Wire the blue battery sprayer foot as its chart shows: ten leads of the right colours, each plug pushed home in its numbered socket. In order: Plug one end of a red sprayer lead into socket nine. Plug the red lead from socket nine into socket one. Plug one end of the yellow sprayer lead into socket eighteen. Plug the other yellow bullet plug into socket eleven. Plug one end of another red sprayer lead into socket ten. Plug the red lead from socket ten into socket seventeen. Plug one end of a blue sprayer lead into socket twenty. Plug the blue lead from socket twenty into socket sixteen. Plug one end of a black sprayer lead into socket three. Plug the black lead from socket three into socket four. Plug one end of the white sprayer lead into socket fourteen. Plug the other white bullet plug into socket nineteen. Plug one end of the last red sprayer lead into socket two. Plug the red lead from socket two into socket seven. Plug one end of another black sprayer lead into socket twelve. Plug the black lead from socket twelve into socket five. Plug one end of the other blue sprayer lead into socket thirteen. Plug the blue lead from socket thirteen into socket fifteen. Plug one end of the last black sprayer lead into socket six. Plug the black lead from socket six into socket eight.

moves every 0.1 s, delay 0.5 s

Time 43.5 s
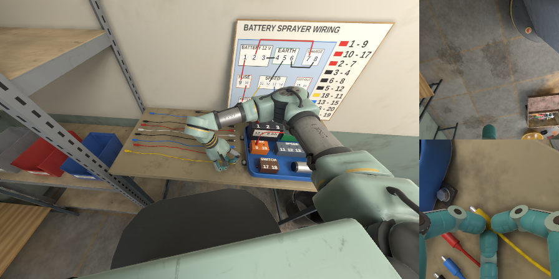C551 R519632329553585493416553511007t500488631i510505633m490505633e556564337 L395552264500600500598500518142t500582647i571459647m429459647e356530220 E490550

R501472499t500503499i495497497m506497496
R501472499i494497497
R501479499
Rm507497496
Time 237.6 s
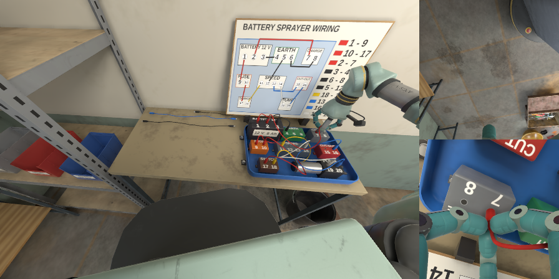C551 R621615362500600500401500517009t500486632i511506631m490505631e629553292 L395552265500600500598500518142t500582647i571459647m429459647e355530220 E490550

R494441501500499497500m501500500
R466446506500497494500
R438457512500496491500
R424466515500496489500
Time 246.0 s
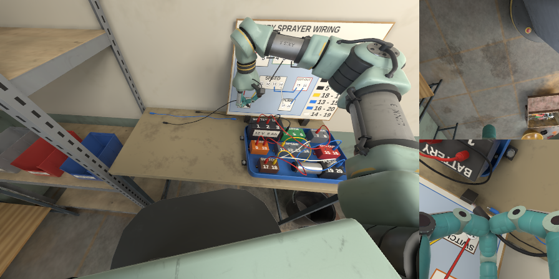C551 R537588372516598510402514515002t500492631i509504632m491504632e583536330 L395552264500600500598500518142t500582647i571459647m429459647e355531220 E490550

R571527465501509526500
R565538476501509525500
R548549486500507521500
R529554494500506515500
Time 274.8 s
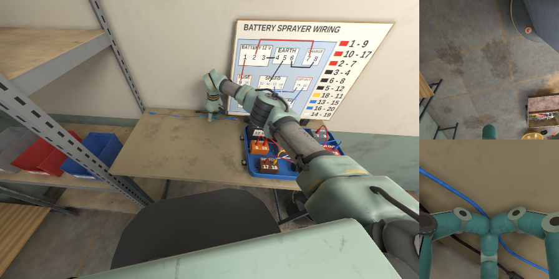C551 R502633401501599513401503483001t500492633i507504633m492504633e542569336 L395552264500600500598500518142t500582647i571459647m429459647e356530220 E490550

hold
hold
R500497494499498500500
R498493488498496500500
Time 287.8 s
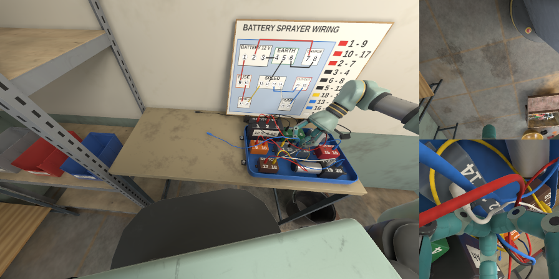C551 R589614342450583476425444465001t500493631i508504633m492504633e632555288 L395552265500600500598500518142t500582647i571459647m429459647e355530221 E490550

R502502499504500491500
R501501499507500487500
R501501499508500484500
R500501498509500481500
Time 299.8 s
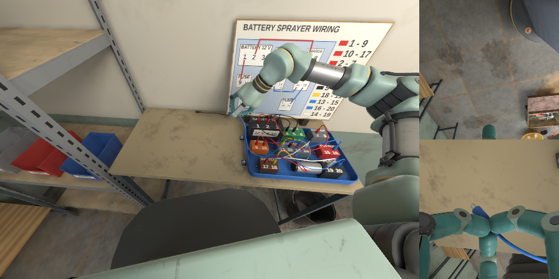C551 R524591362457589515541534415001t500492630i509503633m491504633e607548318 L395552264500600500598500518142t500582647i571459647m429459647e355531220 E490550

R586501479477527497500
R585506479477527497500
R585511479477527496500
R584516479477526495500
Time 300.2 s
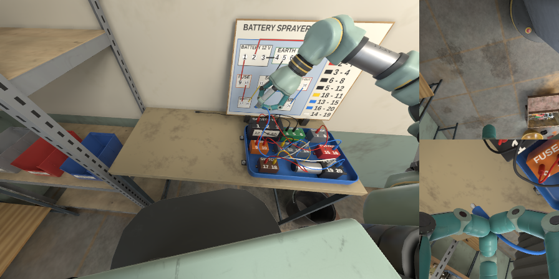C551 R544581357458591505518514403001t500492630i509503633m491504633e618543307 L395552264500600500598500518142t500582647i571459647m429459647e355530220 E490550

R584519479477526493500
R583521479477526492500
R581525479478527492500
R576532481478527491500
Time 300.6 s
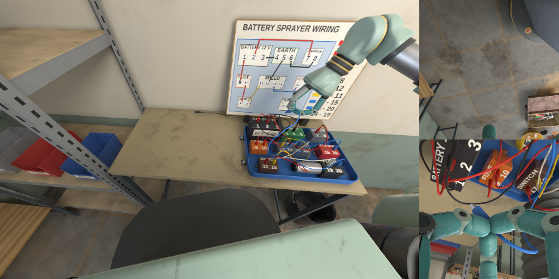C551 R573581350459591493486486402001t500492630i509503633m491504633e627544295 L395552264500600500598500518142t500582647i571459647m429459647e355530220 E490550

R562542484480524491500
R541553489483519492500e497508506
R521556494489512494500
R508551497494507496500
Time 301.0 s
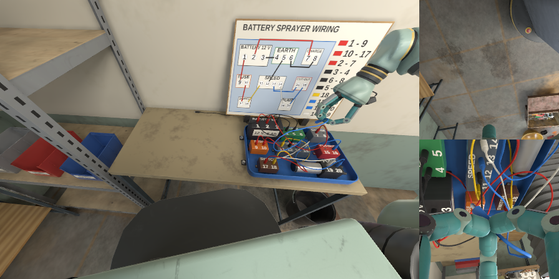C551 R599586344461590482458465416001t500492630i509503633m491504633e632546287 L395552265500600500598500518142t500582647i571459647m429459647e355530221 E490550

R502537499
hold
R500508499
hold
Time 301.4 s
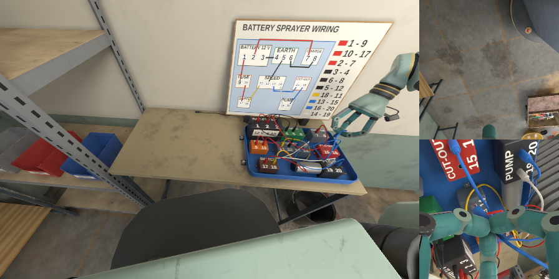C551 R618600339462588472436453439001t500492630i509503633m491504633e633548285 L395552265500600500598500518142t500582647i571459647m429459647e355531221 E490550

hold
hold
hold
hold
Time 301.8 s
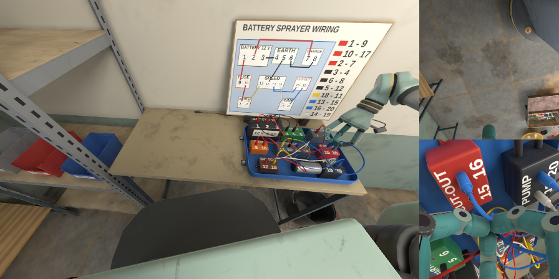C551 R619612339463588471432453443001t500492630i509503633m491504633e632551286 L395552264500600500598500518142t500582647i571459647m429459647e355531220 E490550

R499498498
R498498498
hold
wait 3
R499501499498499501500t500503499i492497495m508497495
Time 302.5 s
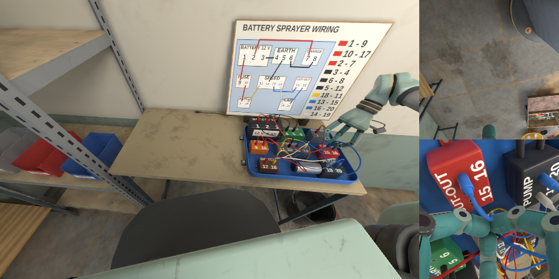C551 R619612339463588471432453443001t500492630i509503633m491504633e632551286 L395552265500600500598500518142t500582647i571459647m429459647e355531221 E490550

R498503498497499502500
R498505498496499502500i492497494
R499504498i491497494m508496494
R500504499
R500504499
R500503499
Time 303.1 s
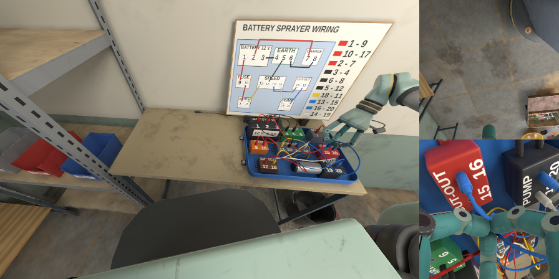C551 R619612339463588471432453443001t500492630i509503633m491504633e632551286 L395552265500600500598500518142t500582647i571459647m429459647e355531221 E490550

R500503499
R502502500t500503499
R503502502
R505502502
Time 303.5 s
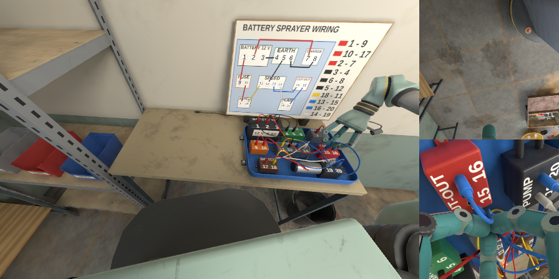C551 R618614338462586467434450444001t500493631i508503633m492504633e631552288 L395552265500600500598500518142t500582647i571459647m429459647e355531220 E490550

R505502502
R506502502
R505502502
R504503501503500497500i491495494m509495494
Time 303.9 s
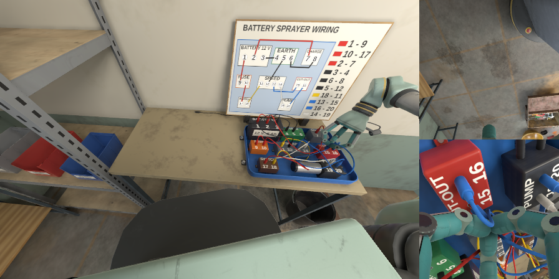C551 R618615339462586467434450444001t500493630i508504633m492504633e632552289 L395552265500600500598500518142t500582647i571459647m429459647e355531221 E490550

R503503500506500494500
R502503499509500490500
R502502498510500487500
R501502498511500486500
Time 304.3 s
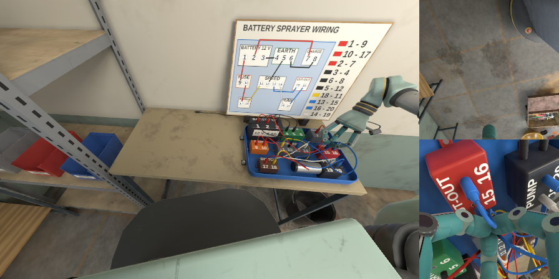C551 R619615339461586467434450444001t500494631i508505633m491505633e631552290 L395552265500600500598500518142t500582647i571459647m429459647e355531221 E490550

R501502498512500485500
R501502498514500484500
R501503498515500483500
R501503498515500482500
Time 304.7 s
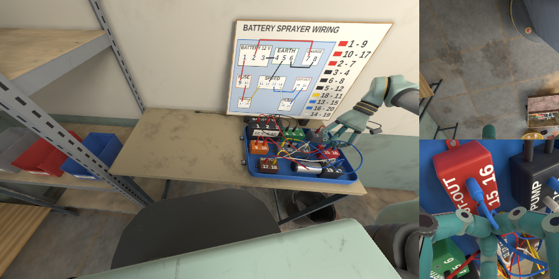C551 R620615340465589471432455442001t500494631i508505633m491504633e632552288 L395553265500600500598500518142t500582647i571459647m429459647e355531221 E490550

R500503498515500483500
R501503498511501488500
R501503499
hold
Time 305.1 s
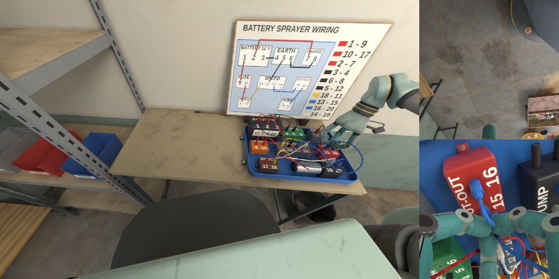C551 R620615340480596482427473438001t500494631i508505633m491504633e635552281 L395553265500600500598500518142t500582647i571459647m429459647e355531221 E490550

R502503499501500499500
hold
R502503499
hold
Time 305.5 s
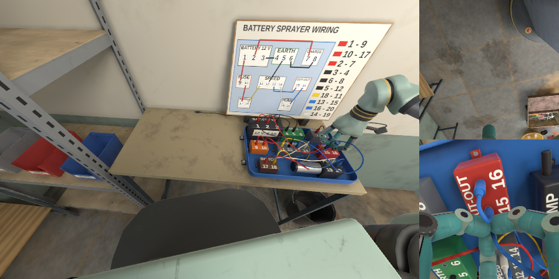C551 R620615341497600498424497435001t500493631i508504633m491504633e638553274 L395553265500600500598500518142t500582647i571459647m429459647e355531221 E490550

Rt500507495i487493490m514494490
R503503499t500510492i482490485m518491485
R504504499i482490484m519491484
R504506499t500511492
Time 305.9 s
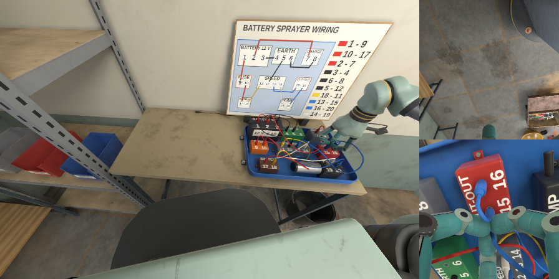C551 R620615340499600500424500436001t500493631i508504633m491504633e638553272 L395553265500600500598500518142t500582647i571459647m429459647e355531221 E490550

R504507499
R504509499
R504510499
R504511499
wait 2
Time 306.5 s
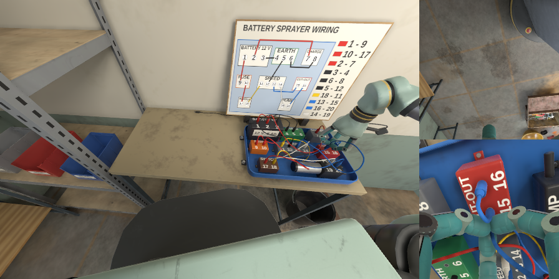C551 R621615341499600500424500436001t500493631i508504633m491504632e638553272 L395553265500600500598500518142t500582647i571459647m429459647e355531221 E490550

R503508499
hold
hold
hold
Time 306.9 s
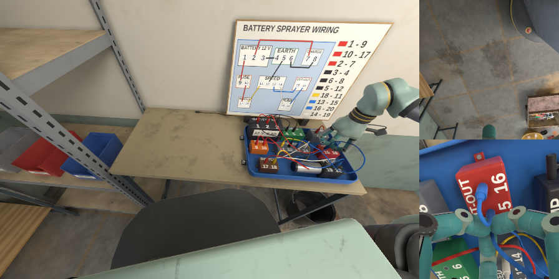C551 R621616341499600501424500436001t500493631i508504633m491504632e639553272 L395553265500600500598500518142t500582647i571459647m429459647e355531221 E490550

R502503499t500509493i484491486m517492487
R500499499t500500497i493496493m508497493
R500498499t500491501i504503499m497503499
R500497499t500488502i508506500m493506500
R500495499t500488503i509507501m491507501
R500491499t500494501
R502481501i503501501m497502501
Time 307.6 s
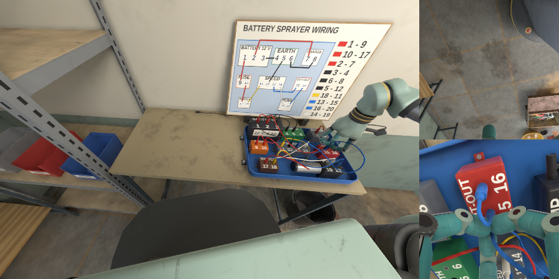C551 R621616341499600501424500436001t500493631i508504633m491504632e639553273 L395553265500600500598500518142t500582647i571459647m429459647e355531222 E490550

R506468505
R511453511
R510443514500501500500
R490442514500508500500
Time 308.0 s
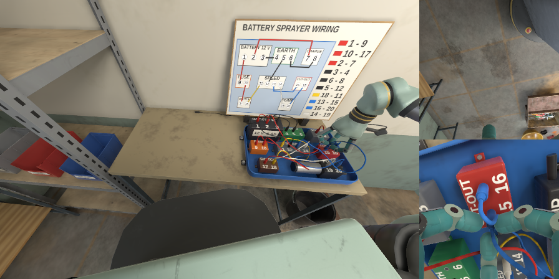C551 R620616340500600500423500436017t500483633i514508632m486508632e638553272 L395552265500600500598500518142t500582647i571459647m429459647e355530220 E490550

R463447511500517500500
R437459509499525500500e486484533
R423468507499528499500e483482537
R417475507499529500500e480485541
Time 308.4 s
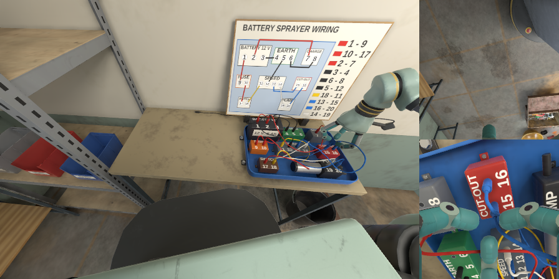C551 R622608342500600500423500436023t500481633i517510633m483510633e638552273 L395552265500600500598500518142t500582647i571459647m429459647e355531221 E490550

R416478507500529500500e476486544
R415480507500530500500
R415482507500530500500
R414487507500530501500
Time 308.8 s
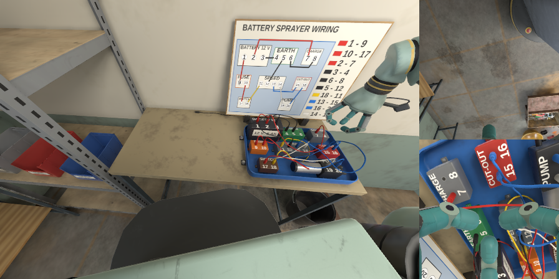C551 R615592346499600501415500447023t500481633i517510633m483510633e635548280 L395552265500600500598500518142t500582647i571459647m429459647e355531221 E490550

R414491507500530501500
R414496507500530501500
R414500507500530501500t500496500i503502500m497502500
R416509507500530501500t500488500i511506500m490506500
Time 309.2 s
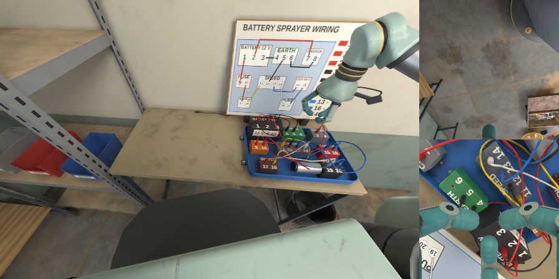C551 R589584349500600500403501475023t500481633i517510633m483510633e629543293 L395552265500600500598500518142t500582647i571459647m429459647e355530221 E490550

R419519507500529501500t500485505i517510509m483510509
R427528506500528501500t500479513i519511512m481511512
R437533505501525500500t500472513i522513512m477513512
R452532504501521501500t500472508i525514506m477513506
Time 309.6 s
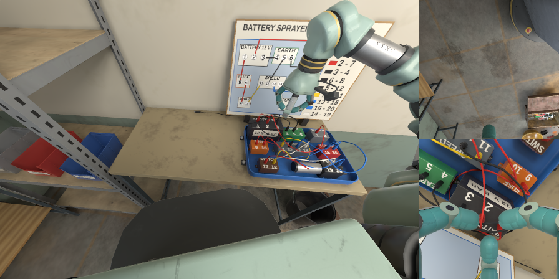C551 R562581351501600500400501508023t500481633i517510633m483510633e615541310 L395552264500600500598500518142t500582647i571459647m429459647e355530220 E490550

R465528502501516501500t500473503i525515503m475514503
R480519501500510501500t500473500i526515500m474515500
Rt500480500m482510500
Rm490506499
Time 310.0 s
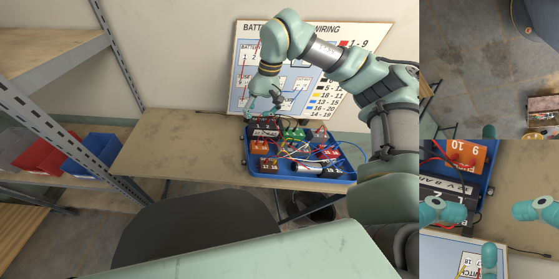C551 R537586354501600500408501538056t500465638i532518640m468518640e597546325 L395552264500600500598500518142t500582647i571459647m429459647e355530220 E490550

Rt500496500
Rt500498500
Rt500499500
hold
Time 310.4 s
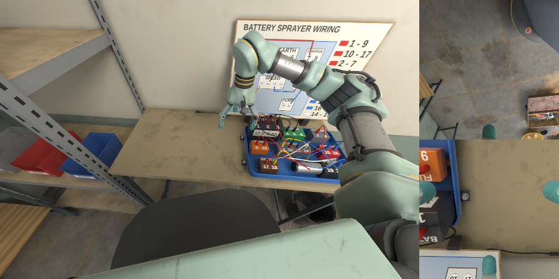C551 R523595355500600500417500556124t500430647i561535647m439535647e587554330 L395552264500600500598500518142t500582647i571459647m429459647e355530220 E490550

Rt500501500
R503499499
hold
hold
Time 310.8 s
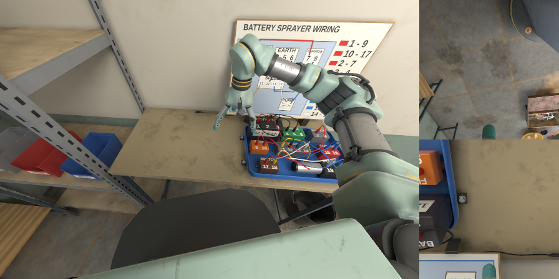C551 R522596355500600500418500557142t500418647i571541646m430541646e586554331 L395552264500600500598500518142t500582647i571459647m429459647e355530220 E490550

hold
hold
B501502505
B504508518
B507516537
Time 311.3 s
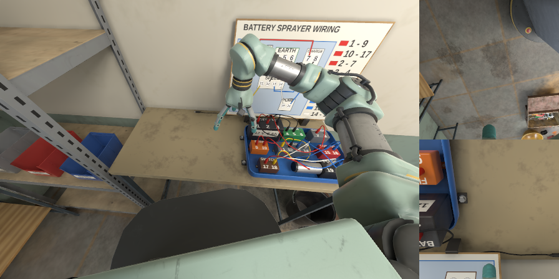C551 R522596355500600500418500557142t500418647i571541646m430541646e586554331 L395552264500600500598500518142t500582647i571459647m429459647e355530220 E490550

B510523554
B511527564
B512528565
B511525558
B508518544
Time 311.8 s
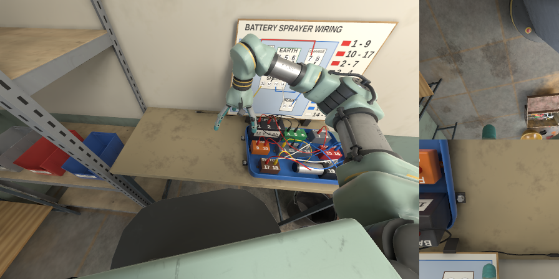C551 R522596355500600500418500557142t500418647i571541646m430541646e585554331 L395552264500600500598500518142t500582647i571459647m429459647e354530220 E490550

B504510525
hold
hold
hold
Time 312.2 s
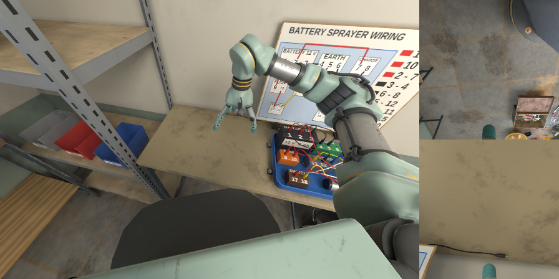C551 R522596355500600500418500557142t500418647i571541646m430541646e586554330 L395553264500600500598500518142t500582647i571459647m429459647e356530220 E490550

hold
hold
hold
hold
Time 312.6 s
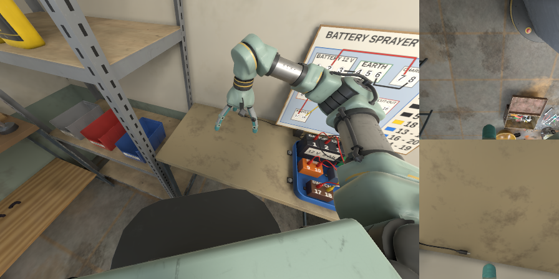C551 R524596355501600500418501557142t500418647i571541646m430541646e588554330 L396552264500600500598500517142t500582647i571459647m429459647e357530220 E490550

hold
hold
hold
hold
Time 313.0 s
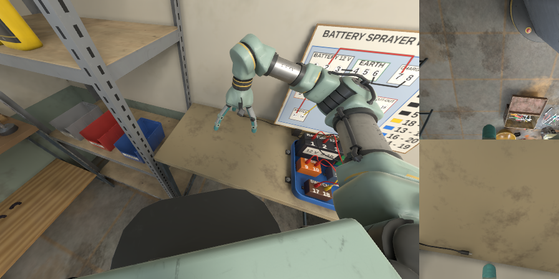C551 R522596355500600500418500557142t500418647i571541646m430541646e586554331 L395552264500600500598500518142t500582647i571459647m429459647e355530220 E490550

hold
R507501510500503500500
R513504521500505500500
R521512535500509500500
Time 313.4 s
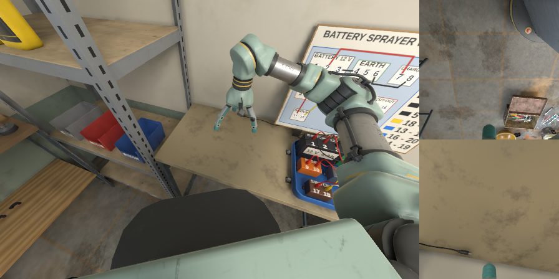C551 R523596355500600500418500557142t500418647i571541646m430541646e586554331 L395552264500600500598500518142t500582647i571459647m429459647e355530220 E490550

R525521544500511500500
R529529550501513500500
R530532553501514500500
R529532550501514500500
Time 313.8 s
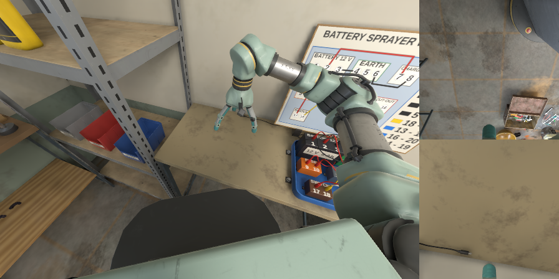C551 R523596355500600500418500557142t500418647i571541646m430541646e586554331 L395552264500600500598500518142t500582647i571459647m429459647e355530220 E490550

R526531544501512500500
R521527534501508500500
R515523525501505500500
R509515514
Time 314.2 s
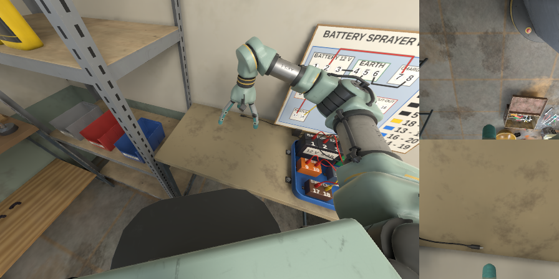C551 R529602368500600499425501566142t500418647i571541646m430541646e587557330 L395552264500600500598500518142t500582647i571459647m429459647e355530220 E490550

hold
R502502501
hold
hold
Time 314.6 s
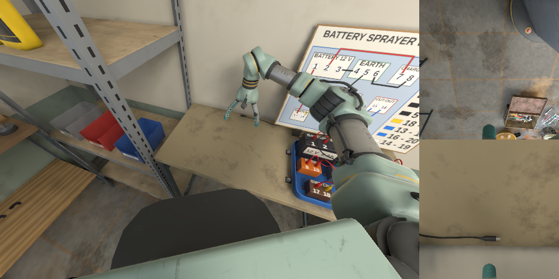C551 R537612383500600499434501575142t500418647i571541646m430541646e584561331 L395552264500600500598500518142t500582647i571459647m429459647e355530220 E490550

R502509502
R502519505
R502526506
R501525505
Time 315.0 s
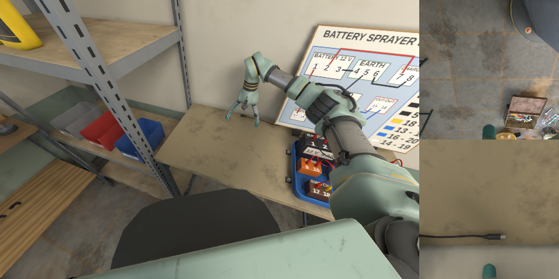C551 R540616387500600500436500577142t500418647i571541646m430541646e583563331 L395552264500600500598500518142t500582647i571459647m429459647e355530220 E490550

R501522503
R501518501
R501516499
R500513497
R499508494
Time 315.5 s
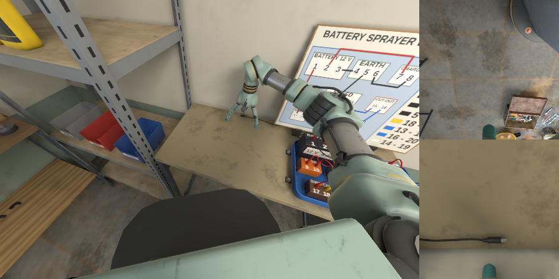C551 R540620388500600500436500577142t500418647i571541646m430541646e582566331 L395552264500600500598500518142t500582647i571459647m429459647e355530220 E490550

R497504489
R495500483
R493499476
R491499472
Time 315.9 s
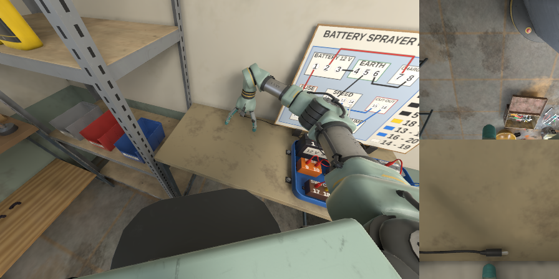C551 R540627389500600500436500577142t500418647i571541646m430541646e580570331 L395552264500600500598500518142t500582647i571459647m429459647e355530220 E490550

R492499472
R494499480
R497499488
hold
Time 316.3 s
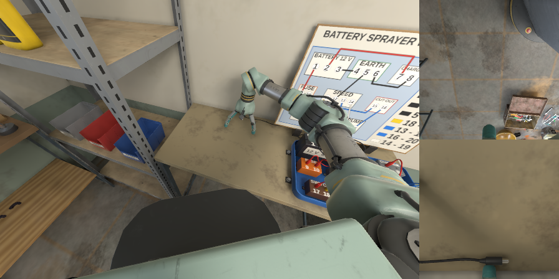C551 R539630387500600500436500577142t500418647i571541646m429541646e582571330 L395552264500600500598500518142t500582647i571459647m429459647e355530220 E490550

hold
hold
hold
R502491503500485500500t500504500i495497500m504497500
